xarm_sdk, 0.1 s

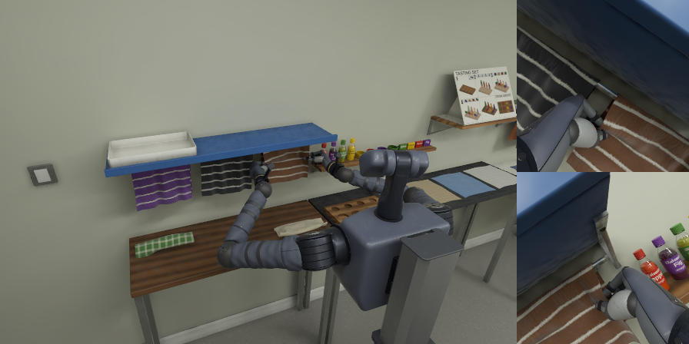R 702 -58 1175, 61 78 -15, 78 -55 31, 0, tips 14 41 124, 17 50 125, 6 44 69, -10 40 61, -21 40 55. L 700 149 1175, 65 -74 -15, -74 -60 -30, 0, tips 8 -40 124, 18 -47 124, 6 -43 68, -10 -40 61, -21 -40 55. Base. Camera -568 616 1816, 84 -29 -45, -32 -95 -1
right.set_servo_cartesian([702.2, -58.0, 1174.7, 115.8, -70.0, 117.7])
right.set_gripper_position(0)
right.move_thumb(14.3, 40.9, 124.5)
right.move_index(17.0, 50.2, 125.2)
right.move_middle(6.4, 43.6, 69.1)
right.move_ring(-9.7, 40.0, 61.4)
right.move_little(-20.8, 39.9, 54.8)
left.set_servo_cartesian([700.1, 148.5, 1174.5, -116.5, -70.4, -113.4])
left.set_gripper_position(0)
left.move_thumb(8.1, -40.4, 124.4)
left.move_index(17.6, -47.2, 124.3)
left.move_middle(6.4, -43.5, 68.1)
left.move_ring(-9.6, -40.1, 60.5)
left.move_little(-20.6, -39.7, 55.1)
base.move(0.0, 0.0, 0.0)

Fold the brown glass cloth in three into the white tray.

right.set_servo_cartesian([686.8, -59.2, 1176.5, 115.7, -70.1, 117.8])
right.move_thumb(19.0, 72.5, 107.8)
right.move_index(22.8, 20.1, 107.9)
right.move_middle(6.5, 43.6, 66.1)
right.move_ring(-9.7, 40.0, 58.4)
right.move_little(-20.8, 39.9, 52.8)
left.set_servo_cartesian([682.6, 148.1, 1176.3, -116.3, -70.4, -113.6])
left.move_thumb(19.0, -74.5, 108.5)
left.move_index(23.5, -18.1, 107.8)
left.move_middle(6.3, -43.5, 66.0)
left.move_ring(-9.6, -40.1, 58.3)
left.move_little(-20.6, -39.7, 53.1)
